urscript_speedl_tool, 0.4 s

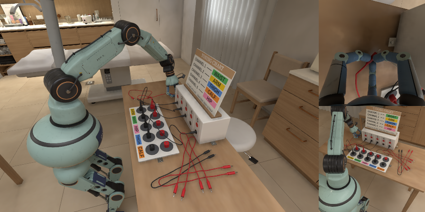R 104 598 975, 27 93 -25, -22 -19 -96, 9, tips 0 -11 132, 10 6 129, -11 8 132. Base. Camera 612, -1 57 82, 100 2 0

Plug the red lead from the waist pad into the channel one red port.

speedl(in_tool([-0.009, 0.004, -0.100, 0.00, 0.00, 0.00]), a=5)
rq_move(255)
set_thumb([0.000, 0.000, 0.000])
set_index([0.004, 0.002, 0.002])
set_middle([-0.002, 0.000, 0.002])
set_base([0.000, 0.000, 0.000])
